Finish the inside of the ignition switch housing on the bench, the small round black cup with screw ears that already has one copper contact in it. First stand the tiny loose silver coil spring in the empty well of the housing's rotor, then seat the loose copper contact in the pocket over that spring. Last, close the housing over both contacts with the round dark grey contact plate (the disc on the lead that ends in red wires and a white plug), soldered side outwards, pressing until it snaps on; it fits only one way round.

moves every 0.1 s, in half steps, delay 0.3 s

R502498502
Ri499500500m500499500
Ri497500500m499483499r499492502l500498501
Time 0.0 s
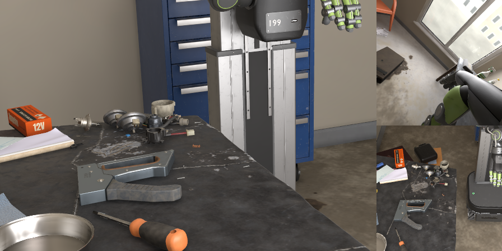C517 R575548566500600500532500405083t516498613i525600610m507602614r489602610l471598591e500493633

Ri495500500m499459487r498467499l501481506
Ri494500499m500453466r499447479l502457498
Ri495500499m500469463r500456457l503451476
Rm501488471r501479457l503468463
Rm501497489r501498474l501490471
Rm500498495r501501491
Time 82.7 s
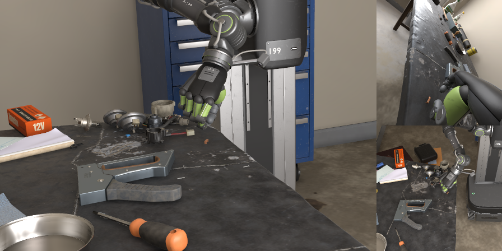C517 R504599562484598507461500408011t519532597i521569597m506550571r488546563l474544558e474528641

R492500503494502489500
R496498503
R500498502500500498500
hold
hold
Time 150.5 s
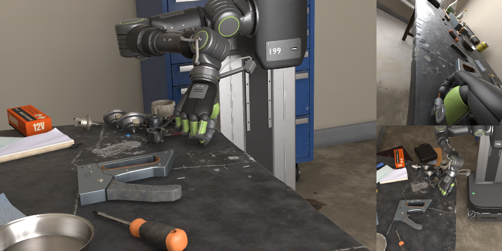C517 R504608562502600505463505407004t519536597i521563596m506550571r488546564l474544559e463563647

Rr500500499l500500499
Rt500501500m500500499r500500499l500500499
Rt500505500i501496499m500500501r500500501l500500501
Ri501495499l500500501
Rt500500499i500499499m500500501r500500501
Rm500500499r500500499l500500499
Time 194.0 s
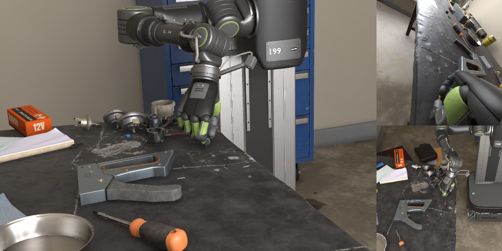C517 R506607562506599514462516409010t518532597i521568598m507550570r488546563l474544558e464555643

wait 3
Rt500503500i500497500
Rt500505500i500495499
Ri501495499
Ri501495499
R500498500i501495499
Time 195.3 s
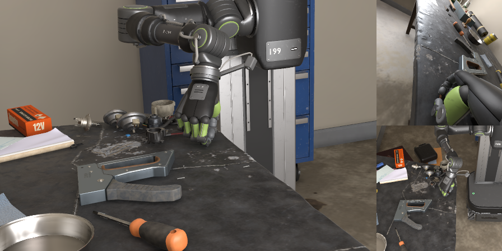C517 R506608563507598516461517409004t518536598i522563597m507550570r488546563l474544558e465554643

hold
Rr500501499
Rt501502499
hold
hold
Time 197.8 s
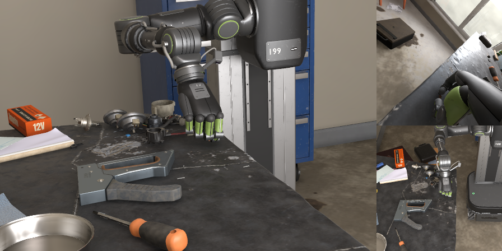C517 R506606562493599515544516412004t519535598i522562596m507550568r488547561l474544555e463561647

R502500502500460500500
R502500502498460500500
R502502502498460500500
R502502502500462500500
R502502502500464500500
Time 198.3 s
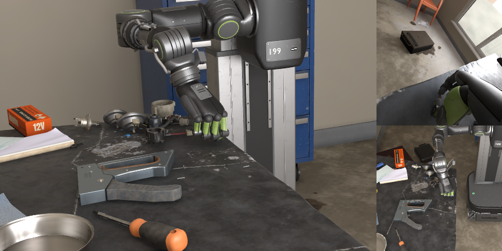C517 R506606562488599511571516432004t519535598i522562596m507550568r488547561l474544555e464557644

R500500502500476500500
R500500502
R500500502500498500500
hold
hold
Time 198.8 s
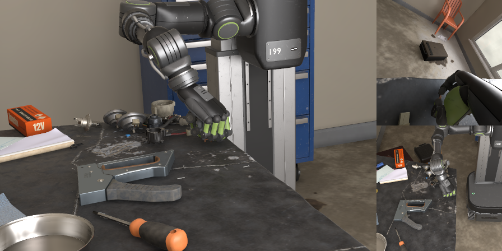C517 R506607562486599507588516456004t519535598i522562596m507550568r488547561l474544555e466551640

hold
Ri500499500
hold
Rt500501499
Rr500500501
Rm500500501l500500501
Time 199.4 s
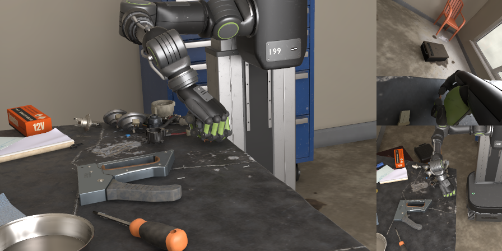C517 R506607562486599507589516458004t519535598i522562597m507550568r488547561l474544555e466551640

hold
hold
Rt500501500
Rt500500501i500499500m500500499l500500499
Rt500499500i500501500
Rt500498499i500502500
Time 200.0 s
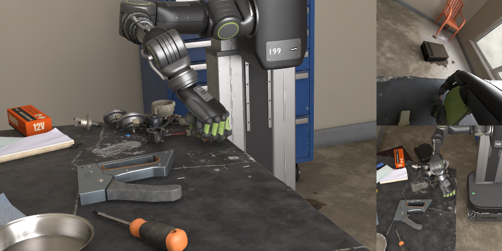C517 R506607562486599507589516457004t518535597i522562597m507550568r488547561l474544556e466551640

Rt500496500i499506501m500500501l500500501
Rt500497500i499506501m500500502r500500501
Rt500499500l500500502
Rm500500502r500499502
hold
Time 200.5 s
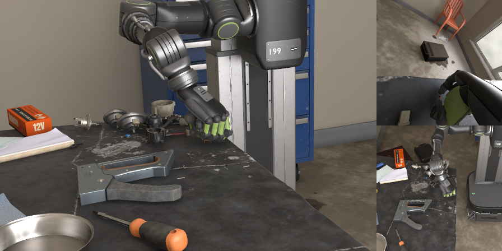C517 R506607562486599507589516457008t518533597i521565597m507550568r488547561l474544556e466551640

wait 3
R500498500500500502500
R498498498503502504500
hold
R500500500
hold
hold
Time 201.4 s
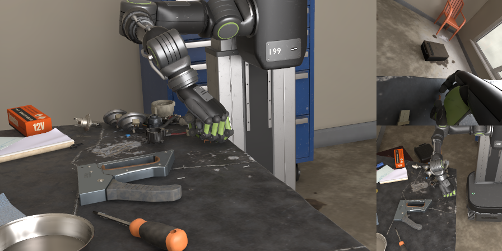C517 R506607562485599507589517457010t518532597i521568598m507550570r488546564l474544558e467550640

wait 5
R502500502
hold
hold
hold
Ri500501500
hold
R500498502
hold
hold
hold
Rt500505500i500495499
hold
Ri501495499
Ri501496499
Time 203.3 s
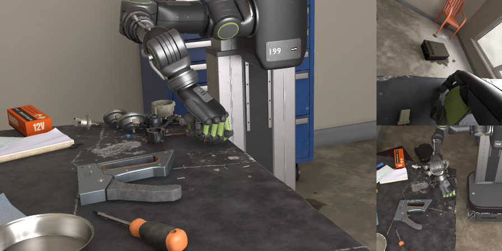C517 R506608562484598508588518457010t518532597i521569597m507550570r488546564l474544558e467550639

Ri501496499
Rt500498499i500499500
Rm500500499r500500499l501500499
Rt501502499i500499500m500500498r500500498
Rt500501500i500498500l500500498
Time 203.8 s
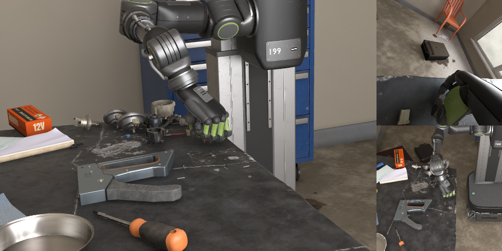C517 R506607562484598508588518457004t518536598i522563596m507550570r488546564l474544558e467550639

Rm500500498r500500498
Rt500501499i500498499
Rr500501499
hold
hold
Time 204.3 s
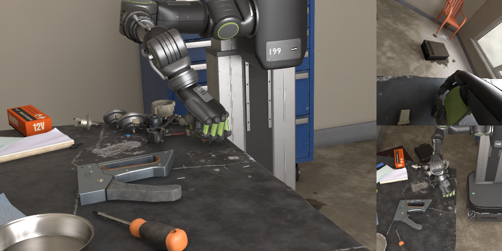C517 R506607562484598508588518457004t518535597i521562597m507550568r488546561l474544556e467550639

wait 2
R502496502498500498500
R502494502497500496500
hold
R500496502
hold
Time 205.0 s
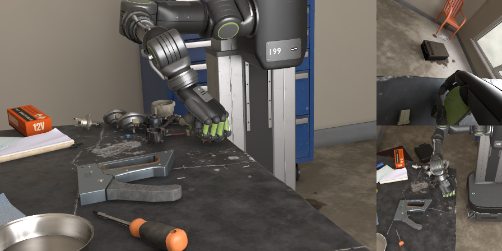C517 R506607562485599508589517457004t518535597i522562596m507550568r488547560l474544555e467550640

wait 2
R502496502
R502494502500502500500
R502490500500514500500
R500490500500528500500
R500494500500538500500
R500498500500540500500
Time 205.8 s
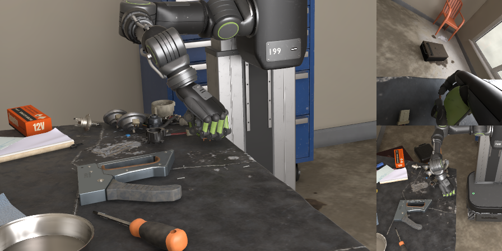C517 R506606562486599507589516456004t518535597i522562596m507550568r488547560l474544555e466551640

R502498500500540500500
R502498500498540500500
R500498502498540500500
R500498500500540500500
R500498500500538500500
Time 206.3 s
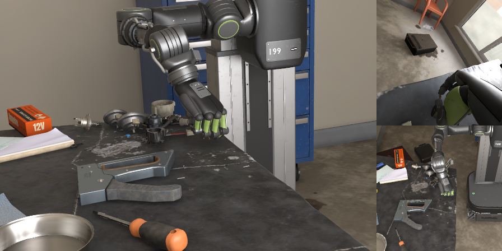C517 R505605562489599511572516432004t518535597i522562596m507550568r488547561l474544555e464557644

R500500500500540502500
R500500502500540502500
R502498502500540500500
R502498502500538500500
R500498500500538500500
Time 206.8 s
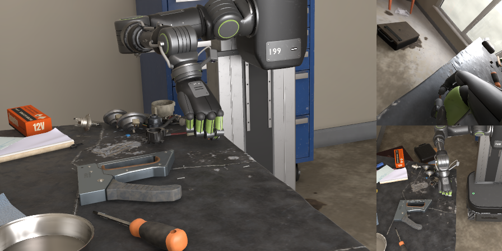C517 R505605562493599514545515412004t518535597i522562596m507550568r488547561l474544555e463562647

R500498500500540500500
R500498500500540500500
R500500502500538500500
R500500502500538500500
R500502502500540500500
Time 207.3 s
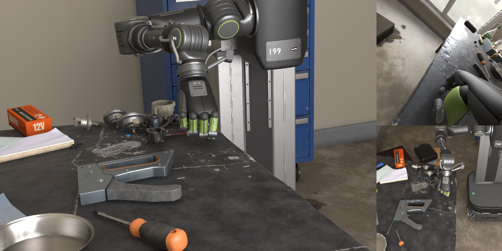C517 R505605562498599515512516402004t518535597i522562596m507550568r488547561l474544555e463562647

R500504500500540500500
R500504500500540500500
R500504500500536502500
R502502502500524502500
R502502502
